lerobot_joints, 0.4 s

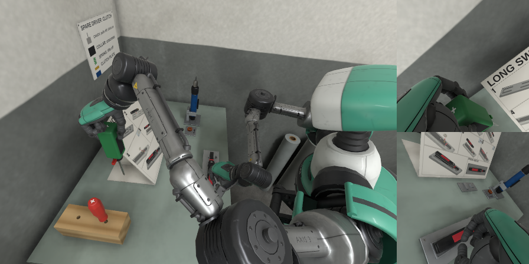R joints 111 -9 -92 100 66 -115 135, 400 134 77, 2 0 -100, 86 -50 2, 0, tips 17 38 106, 19 57 108, 6 43 74, -10 41 66, -21 39 60. L joints 141 43 -101 73 81 -85 50, 677 297 312, -1 0 -100, -92 -40 1, 36, tips 17 -21 124, 25 -72 126, 7 -72 126, -10 -43 56, -22 -42 51. Torso joints 116. Base. Camera 327 508 661, 30 -68 -67, -87 -48 9
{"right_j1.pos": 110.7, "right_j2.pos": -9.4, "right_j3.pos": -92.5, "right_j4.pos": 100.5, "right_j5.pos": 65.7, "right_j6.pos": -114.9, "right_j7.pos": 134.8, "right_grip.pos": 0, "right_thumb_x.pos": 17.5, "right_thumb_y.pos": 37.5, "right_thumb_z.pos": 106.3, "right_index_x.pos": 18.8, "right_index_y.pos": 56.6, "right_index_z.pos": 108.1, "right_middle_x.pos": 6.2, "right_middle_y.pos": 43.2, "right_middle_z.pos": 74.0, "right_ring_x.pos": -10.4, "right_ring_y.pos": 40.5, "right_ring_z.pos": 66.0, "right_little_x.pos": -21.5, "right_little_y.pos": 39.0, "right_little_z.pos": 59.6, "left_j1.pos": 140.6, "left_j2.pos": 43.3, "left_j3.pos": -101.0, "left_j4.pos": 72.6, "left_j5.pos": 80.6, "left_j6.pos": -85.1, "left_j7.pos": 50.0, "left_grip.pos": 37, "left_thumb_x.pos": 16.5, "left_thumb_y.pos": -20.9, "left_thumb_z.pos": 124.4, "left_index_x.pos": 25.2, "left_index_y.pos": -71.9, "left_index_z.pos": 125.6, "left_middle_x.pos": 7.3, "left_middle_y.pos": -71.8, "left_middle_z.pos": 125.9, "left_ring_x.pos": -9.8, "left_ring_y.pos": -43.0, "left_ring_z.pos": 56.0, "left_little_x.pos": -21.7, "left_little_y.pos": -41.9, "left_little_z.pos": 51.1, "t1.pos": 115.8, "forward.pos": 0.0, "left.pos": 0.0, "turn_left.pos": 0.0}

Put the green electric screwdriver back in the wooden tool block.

{"right_j1.pos": 110.7, "right_j2.pos": -9.3, "right_j3.pos": -92.4, "right_j4.pos": 100.6, "right_j5.pos": 65.8, "right_j6.pos": -115.0, "right_j7.pos": 134.9, "right_grip.pos": 0, "right_thumb_x.pos": 17.6, "right_thumb_y.pos": 37.8, "right_thumb_z.pos": 106.9, "right_index_x.pos": 18.7, "right_index_y.pos": 56.6, "right_index_z.pos": 108.1, "right_middle_x.pos": 6.2, "right_middle_y.pos": 43.2, "right_middle_z.pos": 74.1, "right_ring_x.pos": -10.5, "right_ring_y.pos": 40.6, "right_ring_z.pos": 66.2, "right_little_x.pos": -21.0, "right_little_y.pos": 39.0, "right_little_z.pos": 58.8, "left_j1.pos": 137.1, "left_j2.pos": 46.3, "left_j3.pos": -101.0, "left_j4.pos": 57.7, "left_j5.pos": 81.8, "left_j6.pos": -77.8, "left_j7.pos": 31.5, "left_grip.pos": 21, "left_thumb_x.pos": 18.8, "left_thumb_y.pos": -53.8, "left_thumb_z.pos": 113.5, "left_index_x.pos": 22.8, "left_index_y.pos": -54.7, "left_index_z.pos": 120.8, "left_middle_x.pos": 6.0, "left_middle_y.pos": -55.3, "left_middle_z.pos": 119.8, "left_ring_x.pos": -10.0, "left_ring_y.pos": -43.1, "left_ring_z.pos": 55.7, "left_little_x.pos": -22.0, "left_little_y.pos": -41.9, "left_little_z.pos": 51.4, "t1.pos": 115.6, "forward.pos": 0.0, "left.pos": 0.0, "turn_left.pos": 0.0}
